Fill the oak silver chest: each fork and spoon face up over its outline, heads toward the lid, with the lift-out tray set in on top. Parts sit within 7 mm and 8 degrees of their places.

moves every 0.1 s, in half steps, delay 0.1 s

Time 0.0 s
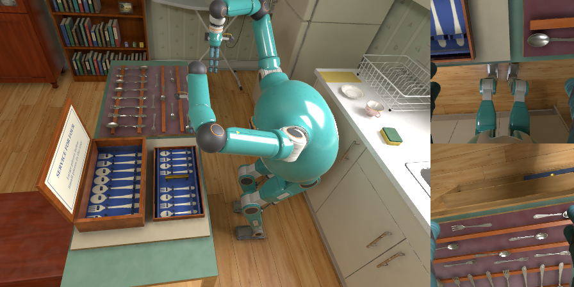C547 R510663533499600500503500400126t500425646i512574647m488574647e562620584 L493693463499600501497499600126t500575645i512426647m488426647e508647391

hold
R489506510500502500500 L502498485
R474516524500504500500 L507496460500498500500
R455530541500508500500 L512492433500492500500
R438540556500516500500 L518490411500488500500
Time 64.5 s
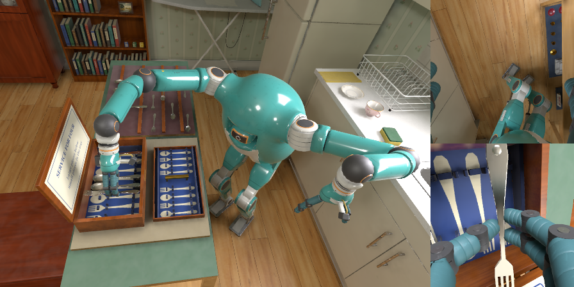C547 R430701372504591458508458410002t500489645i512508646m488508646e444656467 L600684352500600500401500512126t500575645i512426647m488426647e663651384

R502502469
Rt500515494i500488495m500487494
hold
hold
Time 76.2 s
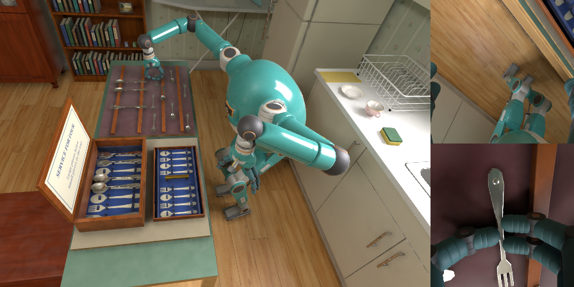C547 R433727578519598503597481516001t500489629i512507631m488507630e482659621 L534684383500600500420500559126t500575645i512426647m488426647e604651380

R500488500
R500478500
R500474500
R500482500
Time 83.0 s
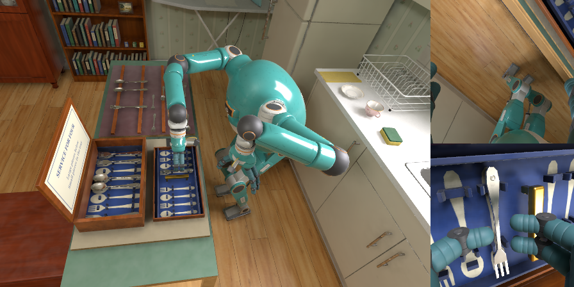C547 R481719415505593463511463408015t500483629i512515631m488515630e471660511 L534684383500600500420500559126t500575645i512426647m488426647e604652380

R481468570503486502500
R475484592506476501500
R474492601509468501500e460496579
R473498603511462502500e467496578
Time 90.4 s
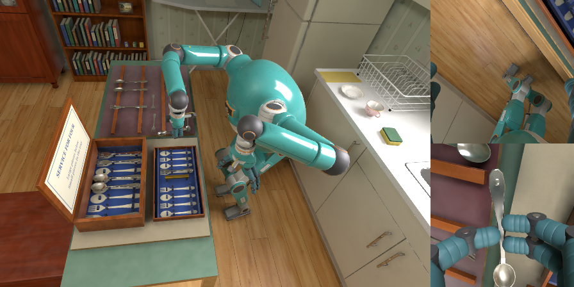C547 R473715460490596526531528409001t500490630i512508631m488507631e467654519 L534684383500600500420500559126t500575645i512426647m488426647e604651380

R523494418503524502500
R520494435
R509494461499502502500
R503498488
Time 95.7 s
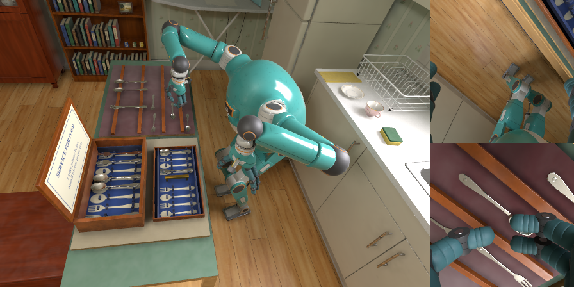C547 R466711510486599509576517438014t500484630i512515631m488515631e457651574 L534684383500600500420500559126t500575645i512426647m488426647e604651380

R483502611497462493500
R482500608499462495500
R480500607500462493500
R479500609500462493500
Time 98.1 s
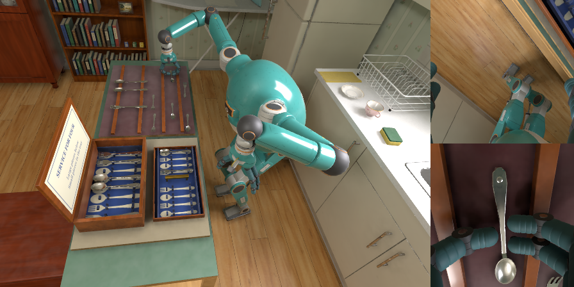C547 R453726592512599502597487520008t500488628i512512630m488512629e505651633 L534684383500600500420500559126t500575645i512426647m488426647e604651380

Rt500497502i500501501m500501501
Rm500502502
Rt500496502
Rt500502501i500497501m500498501
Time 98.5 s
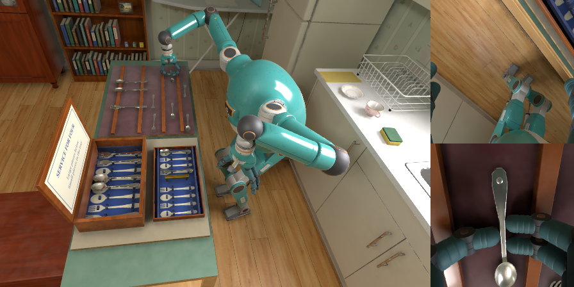C547 R453727592512599502597488521006t500489628i512511630m488511630e505652633 L534684383500600500420500559126t500575645i512426647m488426647e604651380

Rt500504501m500496501
R500504500t500505501i500495501
R500504500t500504500i500495500m500495500
Rt500500499i500499499m500499499
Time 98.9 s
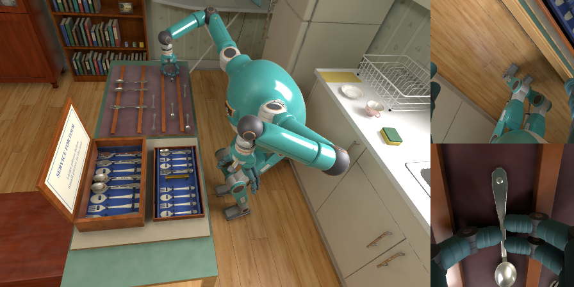C547 R453727592512599502597488521001t500491630i512509631m488509631e505652633 L534684383500600500420500559126t500575645i512426647m488426647e604651380

Rt500502497i500497497m500498498
Rt500504496i500496496m500496497
Rt500505496i500495497
hold
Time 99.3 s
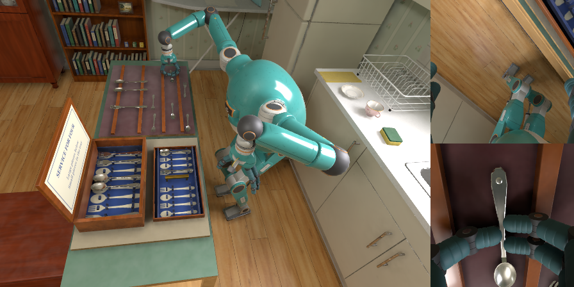C547 R453727592512599502597487521001t500491629i512509630m488508630e505652633 L534684383500600500420500559126t500575645i512426647m488426647e604651380

hold
R500498500
R500490500
R500480500
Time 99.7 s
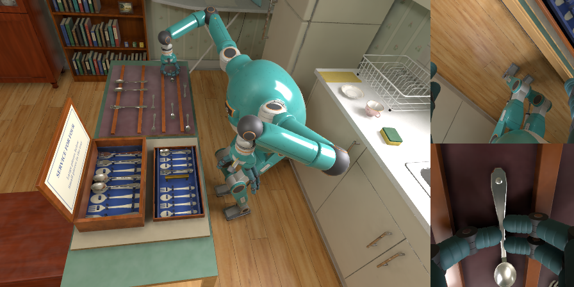C547 R453727592512599502597487521001t500491629i512509630m488508630e505652633 L534684383500600500420500559126t500575645i512426647m488426647e604651380

R500474500
R500482500
hold
hold
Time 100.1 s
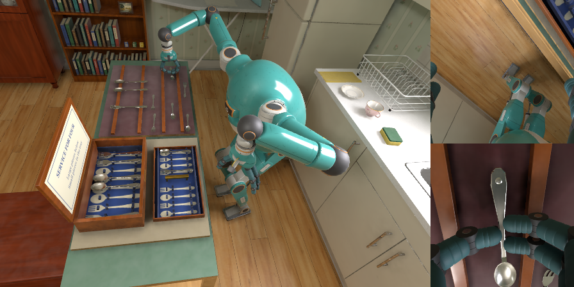C547 R453722592512599502597488521001t500491629i512509630m488508630e506651633 L534684383500600500420500559126t500575645i512426647m488426647e604651380

hold
R502488480
R508476456500504500500
R512480426500510500500
R516490403500518500500
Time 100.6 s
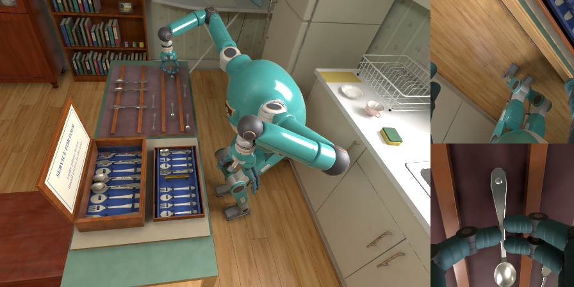C547 R454720587512599502597488519001t500491629i512509630m488508630e505651633 L534684383500600500420500559126t500575645i512426647m488426647e604651380

R518496392499526502500
R520498393499532502500
R520500393499534502500e433508460
R519500390499536502500e428506450
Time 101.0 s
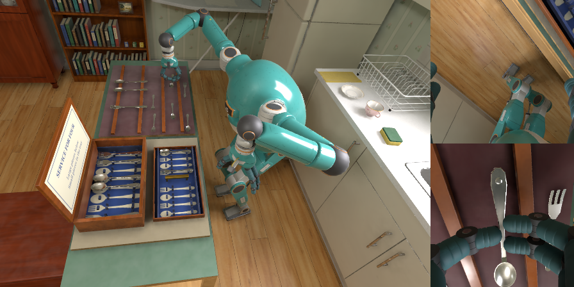C547 R458718565511599500599489501001t500491629i512509630m488508630e492654627 L534684383500600500420500559126t500575645i512426647m488426647e604651380

R518500392501536503500e427504443
R520502393501536503500
R518500392498536503500
R518498392498536503500
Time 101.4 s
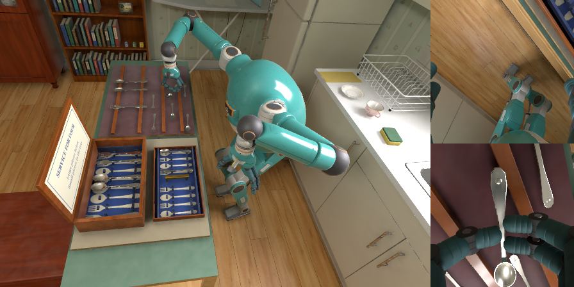C547 R462719541508600498597492475001t500491629i512509630m488508630e476655614 L534684383500600500420500559126t500575645i512426647m488426647e604651380

R518500392501536503500
R518500392501536503500i500496499e445498402
R520500393501536503500e454494393
R518500392501536503500e462498389
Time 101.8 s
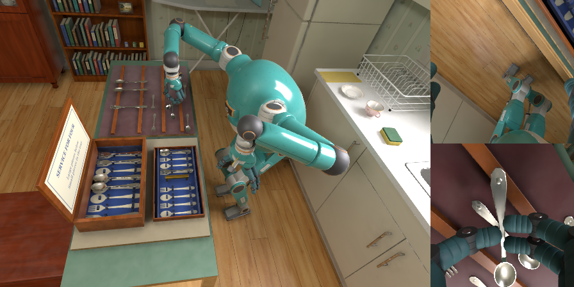C547 R466719516505600496587494451001t500491629i512509630m488508630e462656593 L534684383500600500420500559126t500575645i512426647m488426647e604651380

R519500390499536502500e472498388
R518500392499536502500e483492388
R518500392501536503500
R518498392501536503500
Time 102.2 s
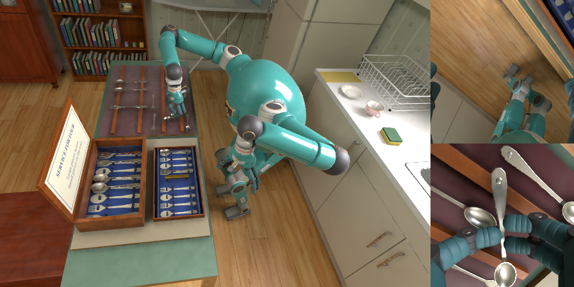C547 R470719492502600496570496429001t500491629i512509631m488508630e455655568 L534684383500600500420500559126t500575645i512426647m488426647e604651380

R518496392501534503500
R518496392501534503500
R519494390501536503500e529492389
R519492390502536501500e539490393
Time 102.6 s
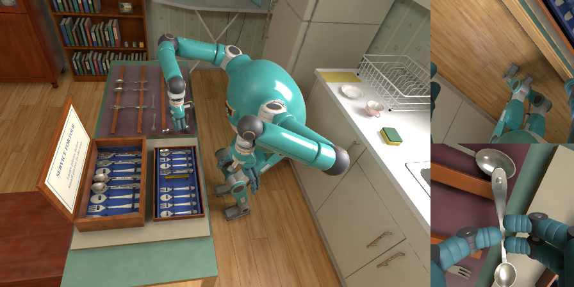C547 R474718468499600497549498413001t500491629i512509631m488508630e457655543 L534684383500600500420500559126t500575645i512426647m488426647e604651380

R518490392502534501500
R518490392501532503500
R518486392501526503500
R517484394501520503500
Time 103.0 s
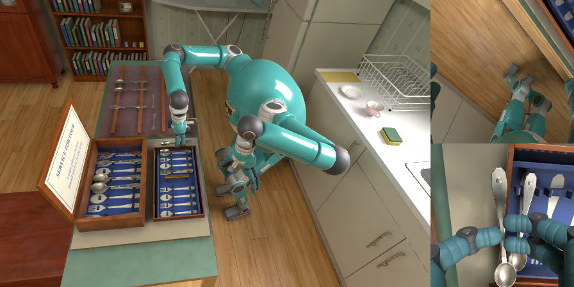C547 R478716444498600500524500403001t500491629i512509631m488508631e467654518 L534684383500600500420500559126t500575645i512426647m488426647e604651380

R516488411499512502500
R511490434
R503494464
hold
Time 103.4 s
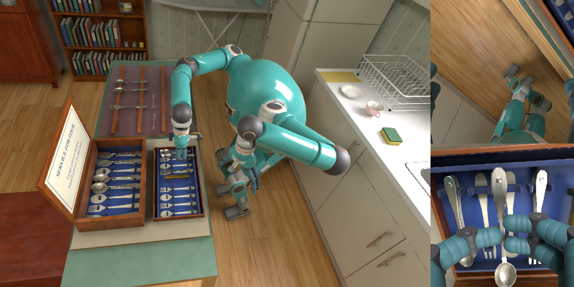C547 R482713425497600501514501401001t500491629i512509631m488508631e483657499 L534684383500600500420500559126t500575645i512426647m488426647e604651380

hold
Rt500506496i500495497
R498502499
R493518500
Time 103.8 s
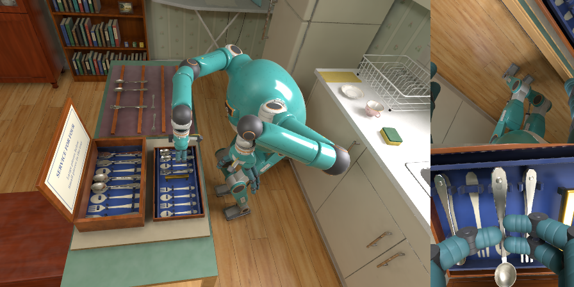C547 R482713424497600500515501401001t500491629i512509631m488508631e485657498 L534684383500600500420500559126t500575645i512426647m488426647e604651380

R488534500e496512500
R491538499
R497534501
R500528500
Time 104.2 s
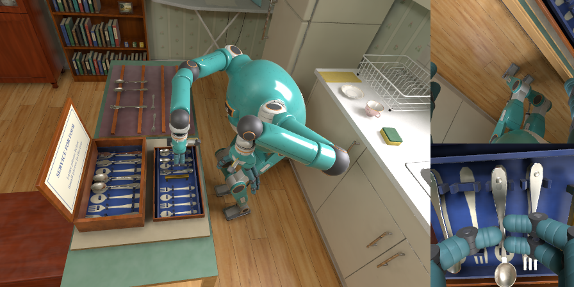C547 R480719423497600500515501401001t500491629i512509631m488508631e484659498 L534684383500600500420500559126t500575645i512426647m488426647e604652380

R500520500
R500510500
hold
hold
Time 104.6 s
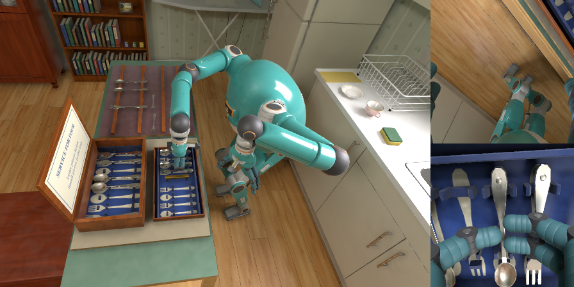C547 R480724423497600500515501401001t500491629i512509631m488508631e483662498 L534684383500600500420500559126t500575645i512426647m488426647e604652380

Rt500504497i500496498
Rt500501499i500499499m500499499
Rt500499500i500501500m500501500
Rt500498500i500502500m500503500
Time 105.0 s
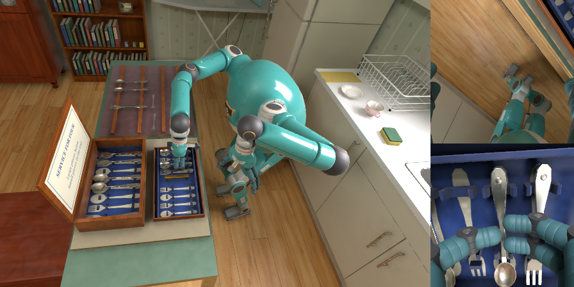C547 R480724424497600500515501401001t500491629i512509631m488508630e483662498 L534684383500600500420500559126t500575645i512426647m488426647e604652380

Rt500496500i500504500m500504500
Rt500494500i500506500m500506500
hold
hold
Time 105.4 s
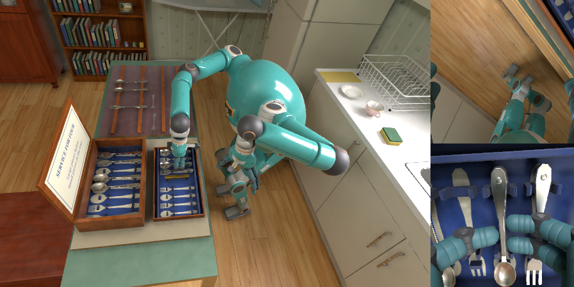C547 R480724424497600500515501401008t500487629i512512631m488512630e483662498 L534684383500600500420500559126t500575645i512426647m488426647e604652380

hold
hold
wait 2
R500496500
R500474500
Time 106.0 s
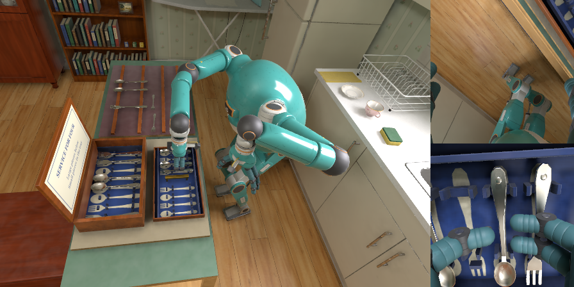C547 R480724424497600500515501401014t500484629i512515631m488515630e483662498 L534684383500600500420500559126t500575645i512426647m488426647e604652380

R499452502
R492446516
R485452537501494498500
R474466566501480498500e444466567
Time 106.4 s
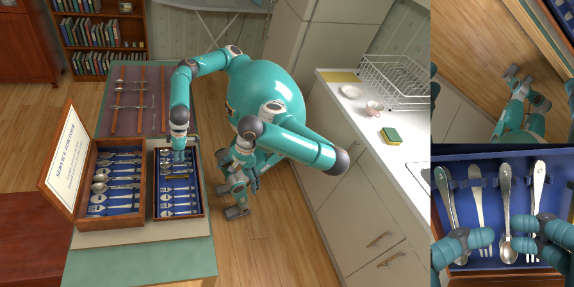C547 R479714426497600500515501401014t500484629i512515631m488515630e482658500 L534684383500600500420500559126t500575645i512426647m488426647e604652380

R466482589500468500500e428474590
R461496600501460498500e428488597
R460502602501456498500e437496598
R459502599501454498500e448498599
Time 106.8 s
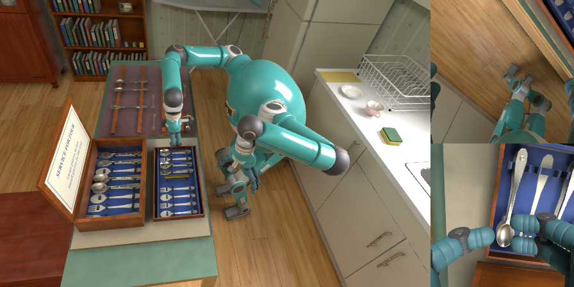C547 R471710445498600500540501408014t500484629i512515631m488515630e468652518 L534684383500600500420500559126t500575645i512426647m488426647e604651380

R461504600501452498500e456504597
R461500600501452498500e464506600
R461502600501454498500e472508597
R460504597501454498500e479510597
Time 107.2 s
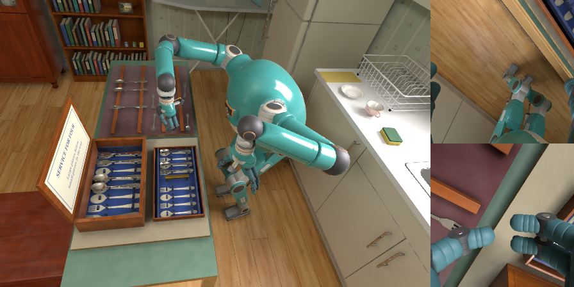C547 R462711468499600499570500428014t500484629i512515631m488515630e458653540 L534684383500600500420500559126t500575645i512426647m488426647e604651380

R460502597501454498500e487508599
R459500599502454501500e494506599
R461502600502452501500e501508596
R460502597501452498500e507508593
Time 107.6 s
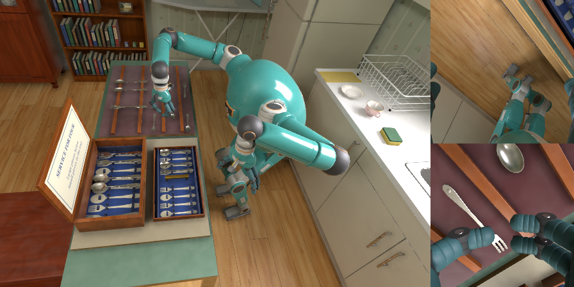C547 R453711489499600499590501457014t500484629i512515631m488515630e455655563 L534684383500600500420500559126t500575645i512426647m488426647e604651380

R460504597501452498500e514506590
R460500597502452501500
R462500599502454501500
R459502599503460499500
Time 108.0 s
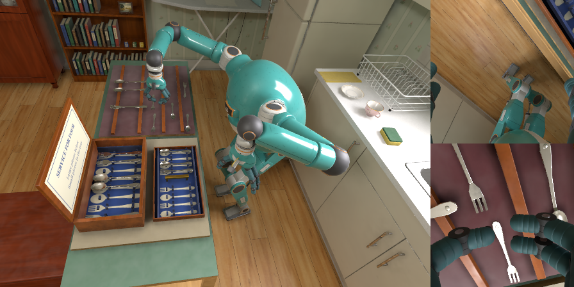C547 R445712511500600499600500492014t500484629i512515631m488515630e458656583 L534684383500600500420500559126t500575645i512426647m488426647e604651380

R461502596503466499500
R469502579500478500500
R477502558
R487500530
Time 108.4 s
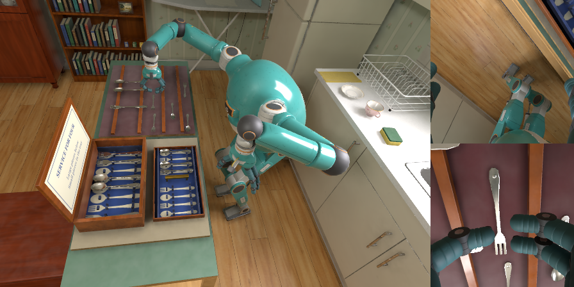C547 R437712531500600499599500513014t500484629i512515631m488515630e464658599 L534684383500600500420500559126t500575645i512426647m488426647e604651380

R495500509
hold
hold
R501520487t500501500e493502489
R501542475t500503499i500498499m500498499e486510480
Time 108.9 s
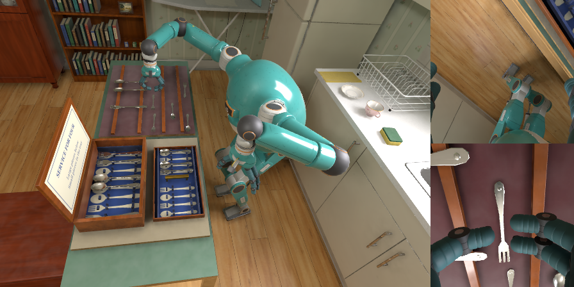C547 R436712533500600500599500512014t500484629i512515631m488515630e466658602 L534684383500600500420500559126t500575645i512426647m488426647e604651380

R501558475500498500500t500502500i500497500m500497500e485520482
R499562483t500502499i500498499m500499499e488524488
R500548493t500503499i500497499m500498499e492520493
R501530498t500499500i500500501m500501500e498510499
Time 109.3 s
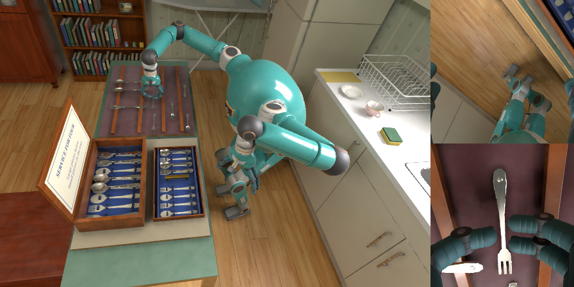C547 R436724528500600500599500513010t500486629i512513630m488513630e463661598 L534684383500600500420500559126t500575645i512426647m488426647e604651380

Rt500501500i500499500m500499500
R500502500t500499501i500500501m500500501
hold
Rt500499501
Rt500503500i500496500m500496500
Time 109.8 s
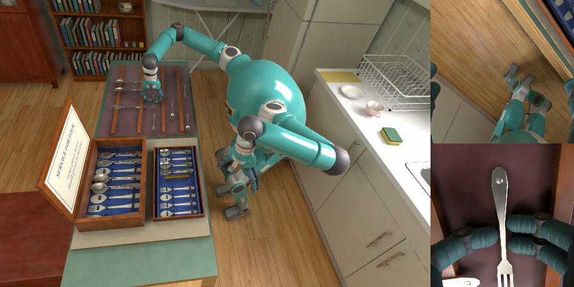C547 R436727528500600500599500513009t500487629i512512630m488513630e463663598 L534684383500600500420500559126t500575645i512426647m488426647e604651380

R500502500t500505500i500495500m500495500
hold
R498504499t500504500i500495500m500495500
Rt500499500i500499500m500499500
Rt500501499i500498499m500498499
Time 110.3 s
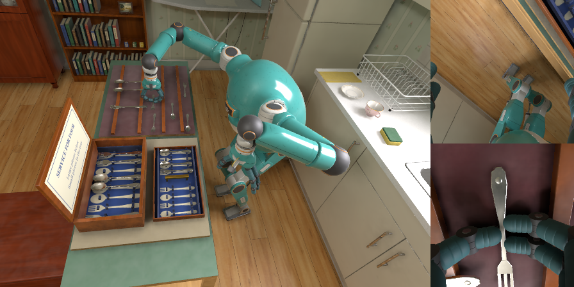C547 R436727528500600500599500513002t500491630i512509631m488509631e463663598 L534684383500600500420500559126t500575645i512426647m488426647e604651380

Rt500502498m500498498
Rt500503498i500497498
Ri500497499
Rt500502499
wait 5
R498486499
R500470496
R510462476500506500500
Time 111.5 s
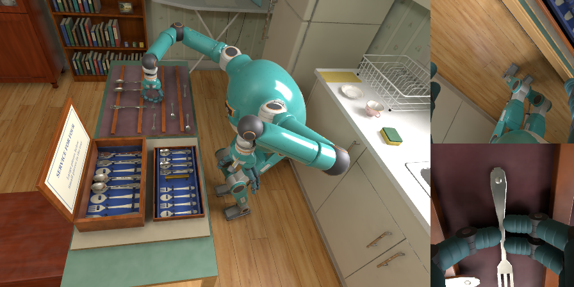C547 R436726528500600500599500513001t500491629i512509630m488508630e463662598 L534684383500600500420500559126t500575645i512426647m488426647e604651380

R524464452500512500500t500503498i500497498m500497499
R534476427500526500500t500504498i500496498
R539488411500540500500e475490429
R543496405500548500500t500505497i500495498m500496499
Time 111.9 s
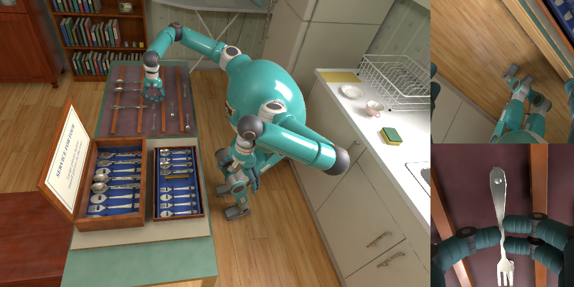C547 R441719518500600500600500503001t500490629i512508630m488508630e460660591 L534684383500600500420500559126t500575645i512426647m488426647e604651380

R545498406500552500500t500506497
R545502406500552500500m500496498
R543500405500552500500
R543500405498552499500e494494408
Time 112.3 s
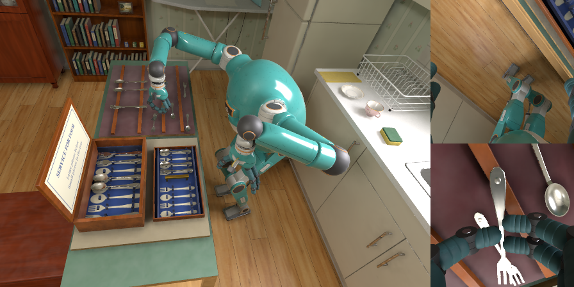C547 R450719497499600500594501466000t500491630i512508631m488508631e455660572 L534684383500600500420500559126t500575645i512426647m488426647e604651380

R542498406498552499500e502488408
R542496406500552500500
R543494405499552502500
R543494405499552502500
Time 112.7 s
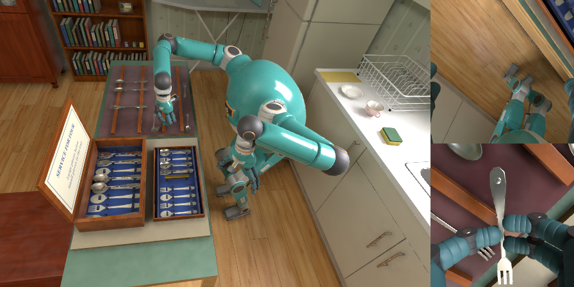C547 R460718476500600500573500432000t500491630i512508631m488508631e455658551 L534684383500600500420500559126t500575645i512426647m488426647e604652380

R544492407500552500500e528490407
R544490407500552500500e535488407
R543488405499550502500e544490407
R542490406499546502500e550494409
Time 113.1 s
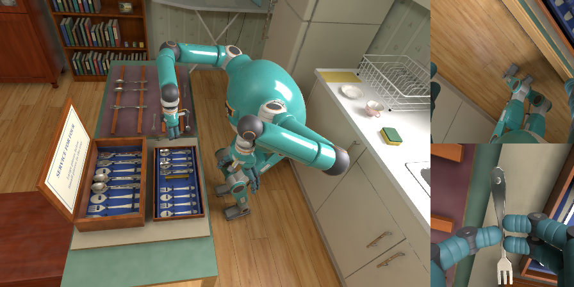C547 R469717455499600501542501409000t500491630i512508631m488508631e461656529 L534684383500600500420500559126t500575645i512426647m488426647e604651380

R540488410499538502500e556496414
R535490426498522499500e551498430
R526492445498508499500e541502447
R512496472
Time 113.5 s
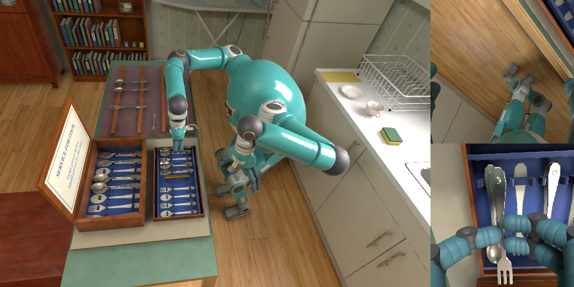C547 R478714436499600501515501401000t500491630i512508631m488508631e473655510 L534684383500600500420500559126t500575645i512426647m488426647e604651380

R503498490
hold
hold
R496518500498500508500
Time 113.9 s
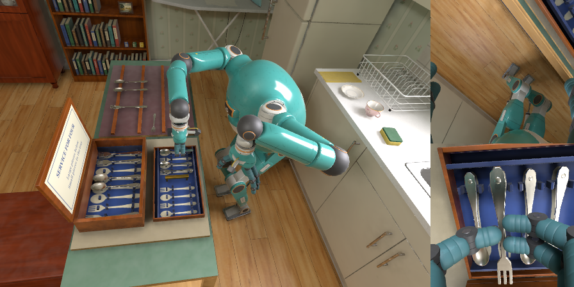C547 R480714432499600500514501401000t500491630i512508631m488508631e476656507 L534684383500600500420500559126t500575645i512426647m488426647e604652380

R494534499497500517500
R496538500
R498534499
R500526500
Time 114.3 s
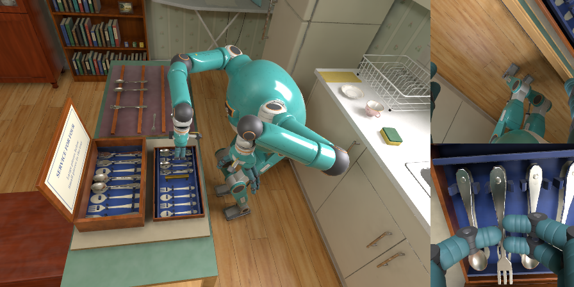C547 R479719432491600499514500401000t500491630i512508631m488508631e475657507 L534684383500600500420500559126t500575645i512426647m488426647e604652380

R502518501
hold
R500502500
hold
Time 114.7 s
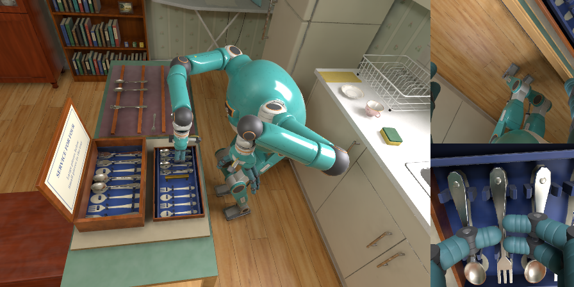C547 R479723432492600499515500401000t500491630i512508631m488508631e475660507 L534684383500600500420500559126t500575645i512426647m488426647e604652380

hold
Rt500503498i500497499m500498499
Rt500500501i500499500m500499500
Rt500498500i500502500m500502500
Rt500497500i500503500m500503500
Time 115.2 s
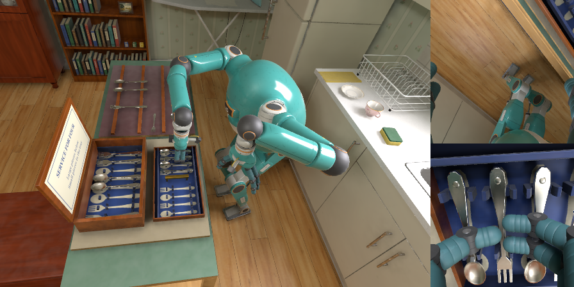C547 R479723432492600499515500401001t500490630i512508631m488508631e475660507 L534684383500600500420500559126t500575645i512426647m488426647e604652380

Rt500495500i500505500m500505500
Rt500495500i500506500m500506500
hold
hold
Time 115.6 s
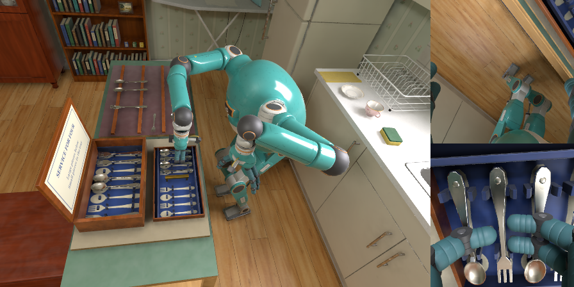C547 R479723432492600499515500401010t500486630i512512631m488512631e475660507 L534684383500600500420500559126t500575645i512426647m488426647e604652380

hold
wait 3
R500486500
R500462500
R497446510
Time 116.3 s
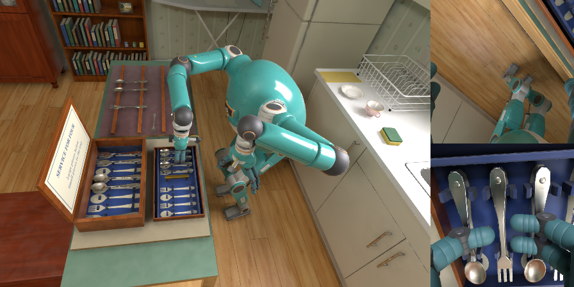C547 R479722432492600499515500401014t500484630i512515631m488515631e475659507 L534684383500600500420500559126t500575645i512426647m488426647e604652380

R493444528e489458526
R488456556500506500500e471458553
R482476585500514500500
R476492602501520498500
